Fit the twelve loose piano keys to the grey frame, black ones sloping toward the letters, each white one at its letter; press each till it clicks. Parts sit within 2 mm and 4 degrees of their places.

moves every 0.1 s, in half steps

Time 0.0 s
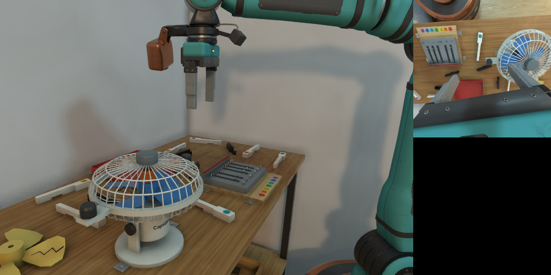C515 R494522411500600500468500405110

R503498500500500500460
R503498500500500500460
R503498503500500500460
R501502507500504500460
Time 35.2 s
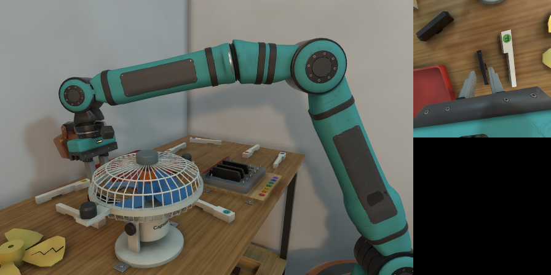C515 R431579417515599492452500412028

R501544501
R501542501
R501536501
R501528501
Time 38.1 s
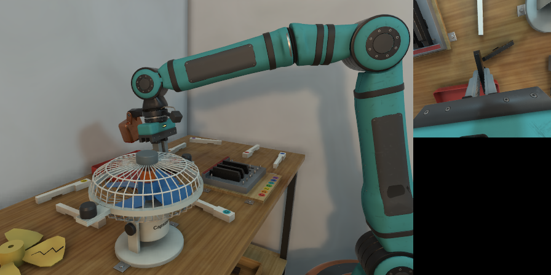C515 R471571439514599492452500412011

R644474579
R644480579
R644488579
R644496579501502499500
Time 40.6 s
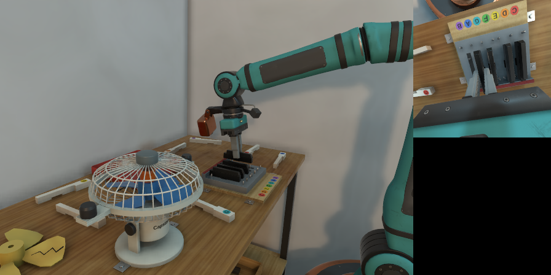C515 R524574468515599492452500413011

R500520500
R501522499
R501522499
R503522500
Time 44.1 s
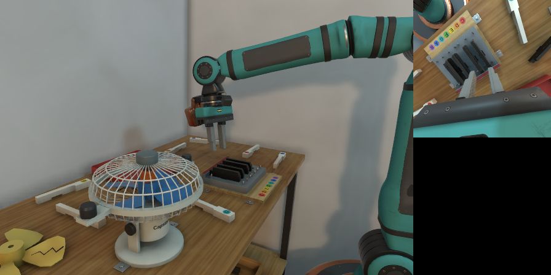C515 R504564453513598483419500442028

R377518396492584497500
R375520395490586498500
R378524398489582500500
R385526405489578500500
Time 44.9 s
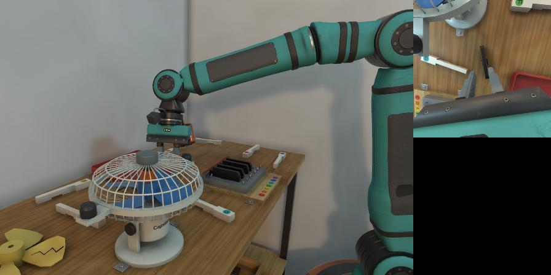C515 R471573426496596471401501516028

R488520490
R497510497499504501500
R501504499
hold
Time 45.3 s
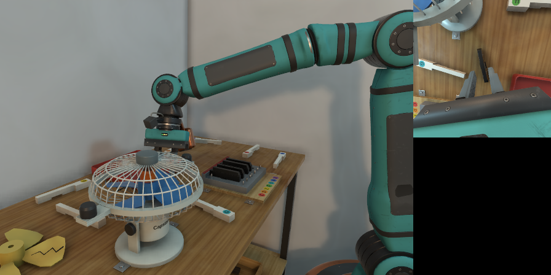C515 R470575425495596471402501518028

hold
hold
R501506501
R501516501
R501530501
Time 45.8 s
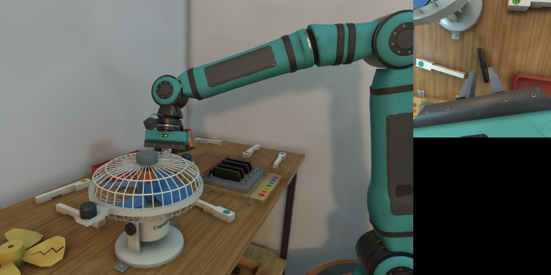C515 R470576425495596471402500518028

R500538500
R500542500
R501542501
R501536501
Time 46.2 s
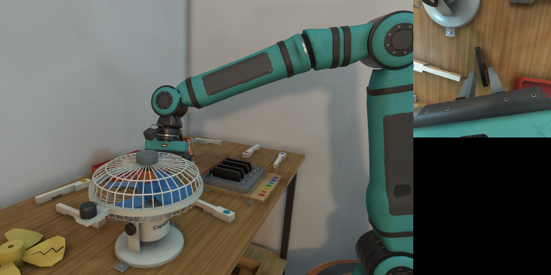C515 R469583425495595471402501518028

R503528500
R503518500
R503512500
hold
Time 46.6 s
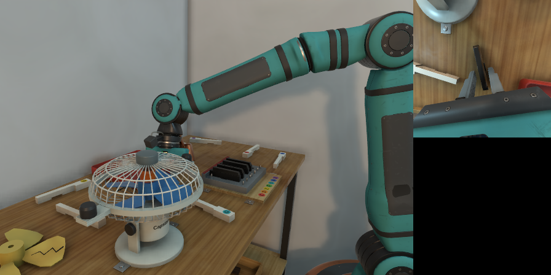C515 R470588425495596471402500518028

hold
hold
R500498500500500500472
hold
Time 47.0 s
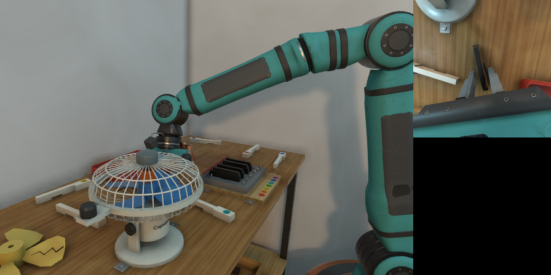C515 R470588425495596471402500518026

hold
R503498500
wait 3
R503496500
R503492500
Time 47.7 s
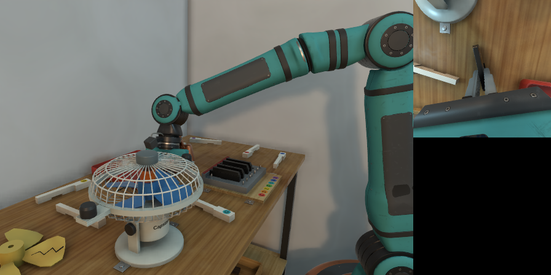C515 R470588425495596471402501518011

R501482501
R500468500
R500442500
R503412500
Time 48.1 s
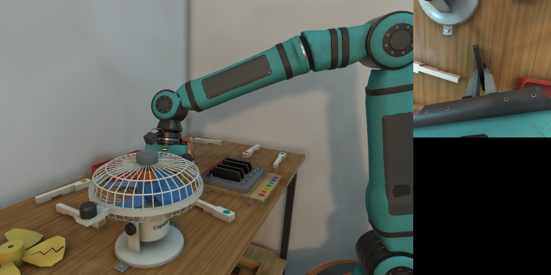C515 R469584425495596471402501519011

R503382500
R506364503500498500500
R514364512500492500500
R527376524500482500500
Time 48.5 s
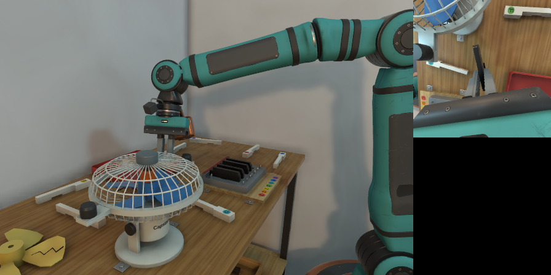C515 R470564426495596471402500517011

R552410544499468501500
R574444565499454501500
R594482584500440500500
R608508599500430500500
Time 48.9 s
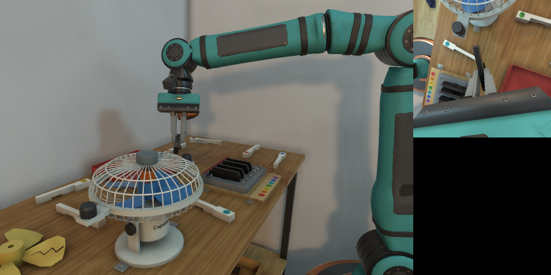C515 R480552435501595470400499494011

R618526606501424499500
R623538609501422499500
R623542609501422499500
R622546608501422499500
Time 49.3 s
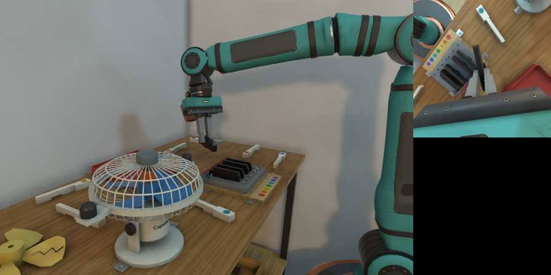C515 R500557453513596474412499452011

R616550605501426499500
R609554598501430499500
R593552583501440499500
R575548567501452499500
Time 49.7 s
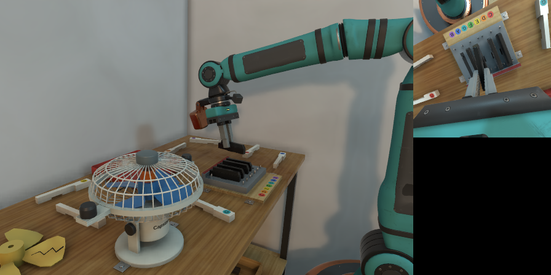C515 R518566469523595481438499421011

R551540543503466500500
R533530527503480500500
R517518512
hold
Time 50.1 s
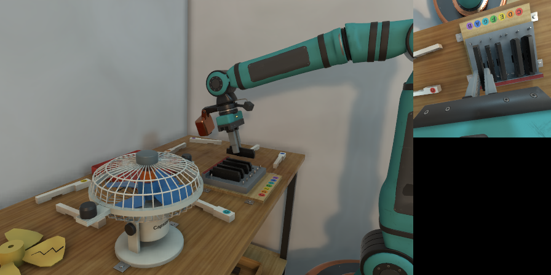C515 R525572475526596485451500413011

R503504500500498500500
R501500499
hold
hold
R501504499
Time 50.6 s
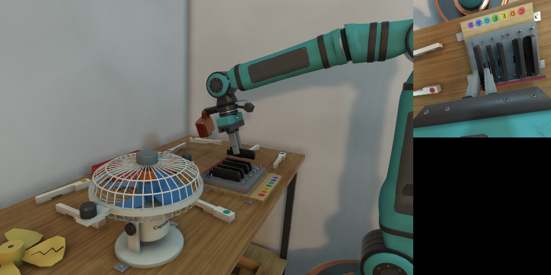C515 R525573476526596486452500412011

R501510499501500499500
R501518499
R501522499
R503522500
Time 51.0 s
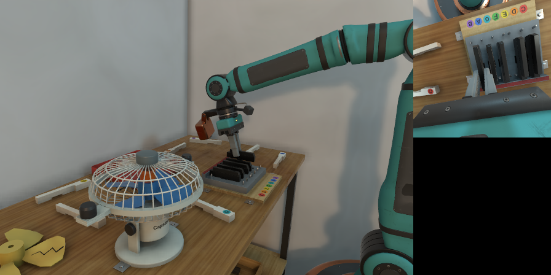C515 R525575476527595486452501412011

R503522500501500501500
R501520499
R501520499
R501520499
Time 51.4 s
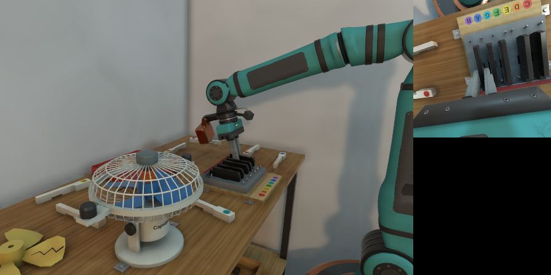C515 R525579476526596487452501412011

R501522499
R501520499
R501520499
hold
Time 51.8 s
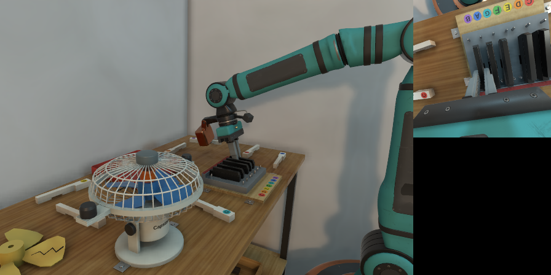C515 R525581476526595486452501412011

hold
R501512499
R501504499
R501498499
R501492499
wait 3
R501492499500500500510
R501492499500500500506
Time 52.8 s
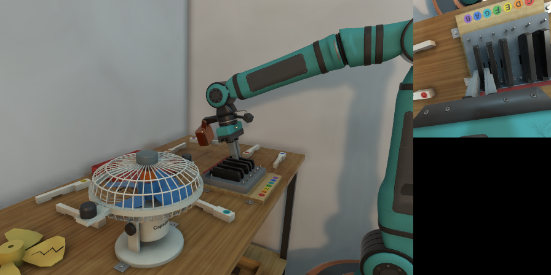C515 R525580476526596486452501412019

hold
hold
hold
R501496499
R501490499
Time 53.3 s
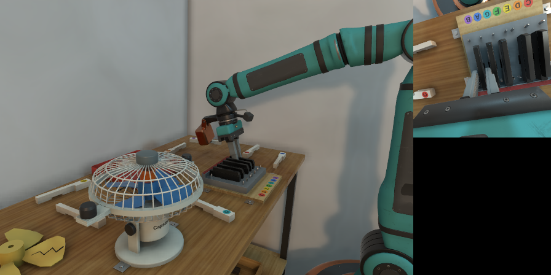C515 R525580476526596486452501412017

R501480499
R501464501501502501500
R503446506501506501500
R508436514501516501500
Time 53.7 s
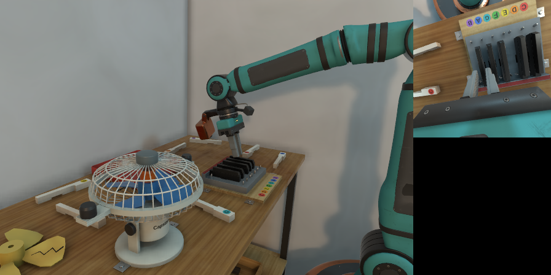C515 R525574476525596486450501413017

R512436527503528503500
R517450542504542507500
R522470556507556507500
R526490569508566509521
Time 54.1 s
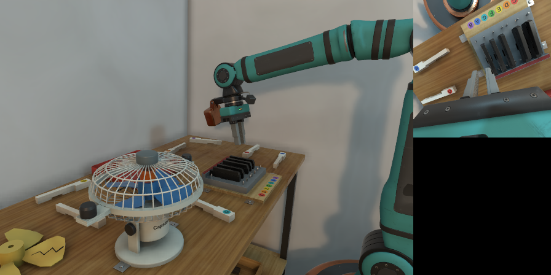C515 R528566484518597483430501429017

R528504575511572509500
R530510579512576508500
R530514579514578506500
R530516579515578505500
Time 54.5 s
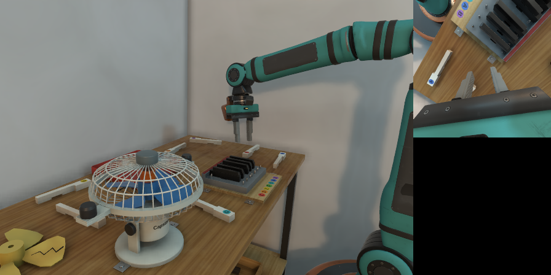C515 R532568497506598484406500466038

R531518580515578505500
R531518580515578502500
R531518580517578501500
R528518577517576498500
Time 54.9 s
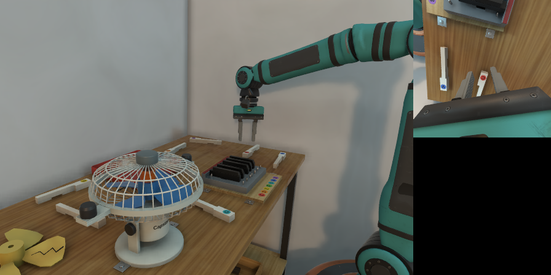C515 R537571510499600491401500511038

R527518573516572496500
R524520565513564496500
R521522555510554496500
R516522537509538497500
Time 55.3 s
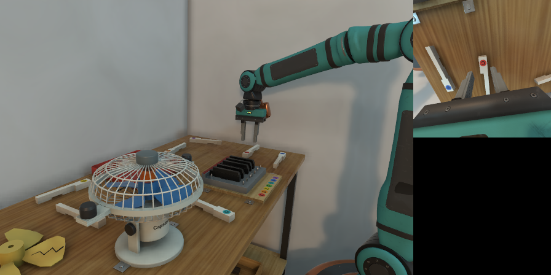C515 R541575521499600498411500546038

R510518523506524497500
R507514510504512499500
R504508504501506499500
hold
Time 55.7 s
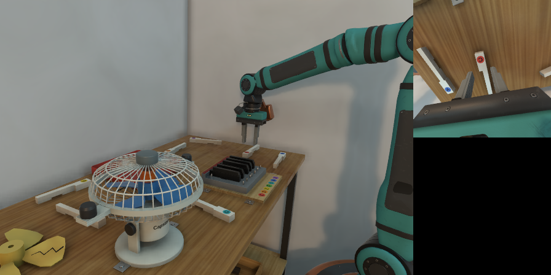C515 R542578524500600500415500553038

R501500499
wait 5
R502498496
hold
hold
hold
R499506499
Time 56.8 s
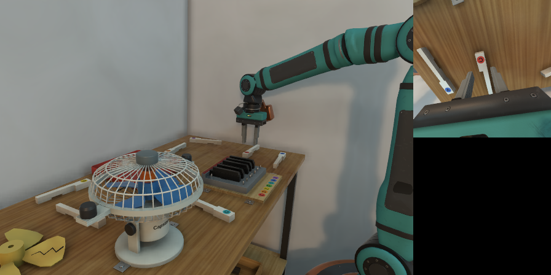C515 R542578524500600500415500553038

R499516499
R499528499
R500536497
R500536497
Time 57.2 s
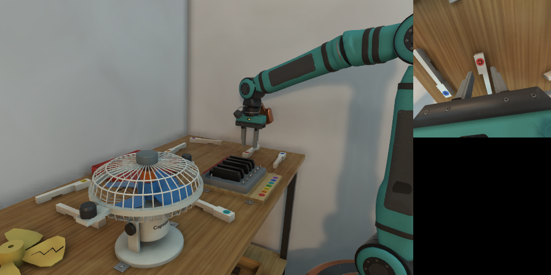C515 R542582524500600500415500553038

R500532497
R500522497
R501514499
hold
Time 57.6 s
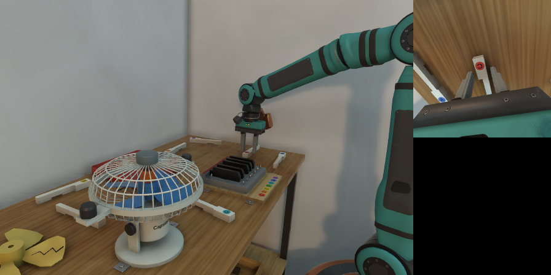C515 R541587523500600500415500553038

hold
hold
R500498497501500501462
hold
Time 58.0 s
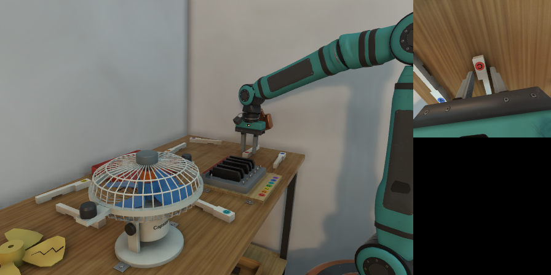C515 R541588524500600500415500553025

hold
R501498499500500500500
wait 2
R501496499
R500494497
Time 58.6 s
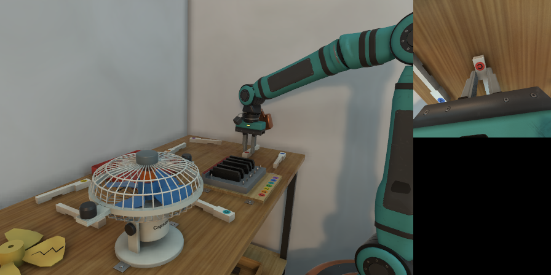C515 R541588524500600500415500553021

R500488492500496500500
R498478483500492500500
R494464464500482500500
R491452443500470500500
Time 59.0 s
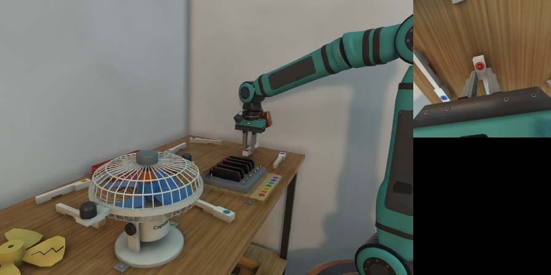C515 R541584520500600500412500547021

R485440413500454500500
R480434387500442500500
R478432368500430500500
R474436357499424501500
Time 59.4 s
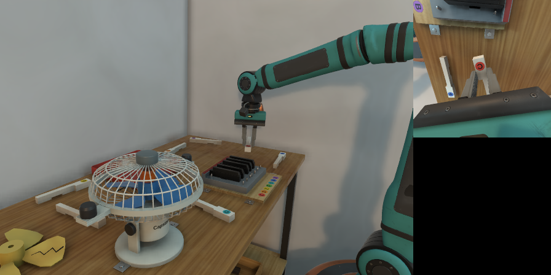C515 R537574502501600501401500515021

R475444352499420501500
R473456350499420501500
R475472349497420500500
R475486349497420500500
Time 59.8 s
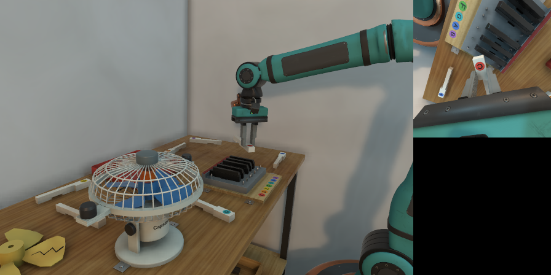C515 R533567477500600501405501469021

R473496350497420500500
R475502352499420501500
R476508356499424501500
R478512365497428500500
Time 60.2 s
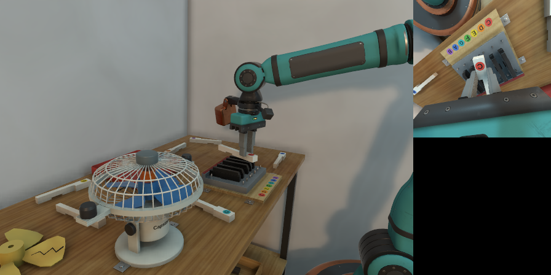C515 R528567453500600501428501430021

R482516386497440500500
R485520410497452500500
R491520440496468501500
R496518463499480501500
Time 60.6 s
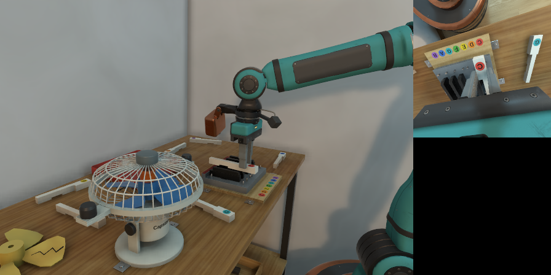C515 R526571439500600500449501414021

R496512481499490501500
R500506492
hold
hold
hold
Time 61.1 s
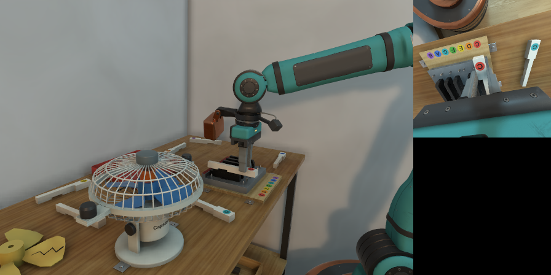C515 R525572437500600500452500412021

hold
hold
R501498501
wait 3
R503506500
R503514500
R501522499
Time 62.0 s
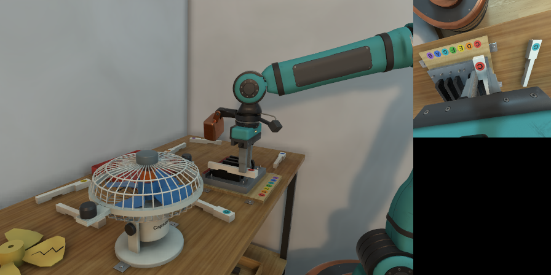C515 R525573438500600500452500412021

R500524500
R500524500
R503524500
R503520500
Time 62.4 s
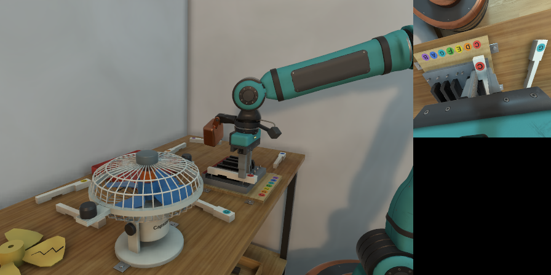C515 R525578438500600500452500412021

R503516500
hold
hold
hold
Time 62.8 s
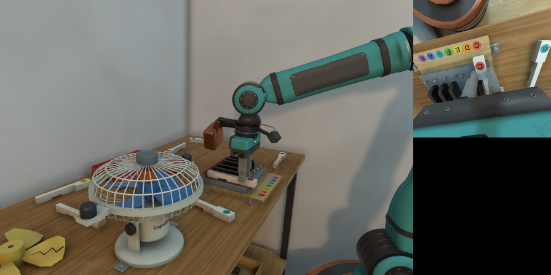C515 R525580438500600500452500412021

hold
R501498499500500500510
R501498499500500500507
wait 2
R499494501
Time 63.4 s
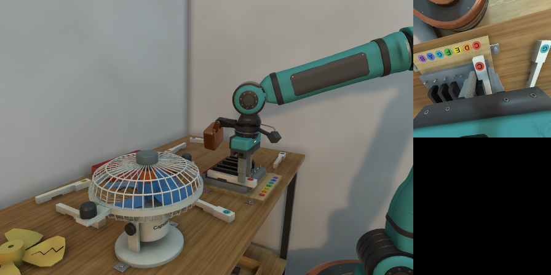C515 R525580438500600500452500412028

R497486503
R496482504
hold
R500492500
